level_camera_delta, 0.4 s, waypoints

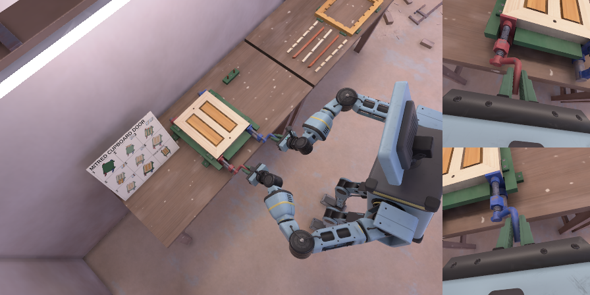R 246 1448 626, -58 64 51, 67 1 75, 13. L 82 1448 445, -58 64 51, 67 1 75, 13. Base. Camera 2360, -3 93 37, 100 3 0

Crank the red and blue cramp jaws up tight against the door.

R484573485500500499498 L484574486500500499498
